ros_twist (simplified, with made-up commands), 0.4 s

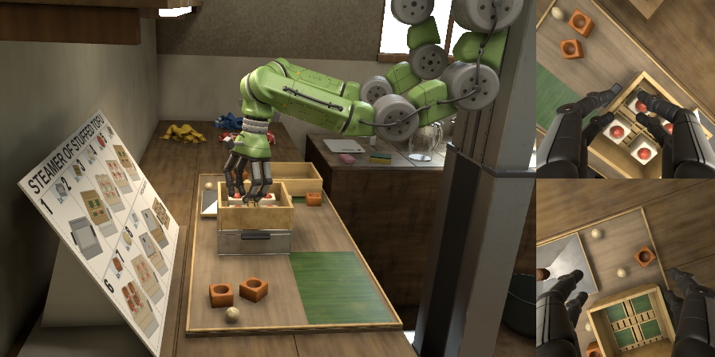R 515 -321 937, 29 -9 -95, -30 -95 -1, 118, tips 18 -67 147, 18 67 147, -18 67 147, -18 -67 147. L 568 147 950, 13 11 -98, 65 -76 0, 31, tips 18 23 146, 18 -24 146, -18 -24 147, -18 24 147. Base. Camera 643 1201 1369, -11 -93 -34, -99 11 4

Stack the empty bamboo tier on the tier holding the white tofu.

right_twist: {linear: {x: -0.007, y: -0.002, z: -0.011}, angular: {x: 0.01, y: 0.01, z: -0.70}}
right_gripper: {position: 0.118}
right_thumb: {thumb_x: 0.000, thumb_y: 0.000, thumb_z: 0.000}
right_index: {index_x: 0.000, index_y: 0.000, index_z: 0.000}
right_middle: {middle_x: 0.000, middle_y: 0.000, middle_z: 0.000}
right_ring: {ring_x: 0.000, ring_y: 0.000, ring_z: 0.000}
left_twist: {linear: {x: 0.003, y: 0.218, z: 0.002}, angular: {x: 0.06, y: -0.09, z: -0.35}}
left_gripper: {position: 0.031}
left_thumb: {thumb_x: 0.000, thumb_y: 0.000, thumb_z: 0.000}
left_index: {index_x: 0.000, index_y: 0.000, index_z: 0.000}
left_middle: {middle_x: 0.000, middle_y: 0.000, middle_z: 0.000}
left_ring: {ring_x: 0.000, ring_y: 0.000, ring_z: 0.000}
cmd_vel: {linear: {x: 0.000, y: 0.000}, angular: {z: 0.000}}
